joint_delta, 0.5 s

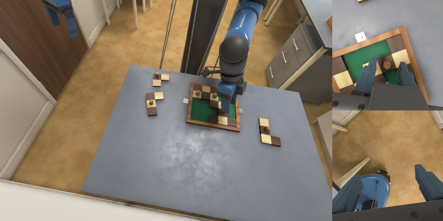R joints 19 7 109 0 -108 164, 471 -350 170, 14 -4 -99, -5 -100 4, 94. L joints 7 -15 112 -19 -92 75, 351 323 73, 4 34 -94, 99 -12 0, 40. Torso joints 826. Base. Camera 780 282 580, -46 -23 -86, -54 84 6

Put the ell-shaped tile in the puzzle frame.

L711521486554548289500 B500500500
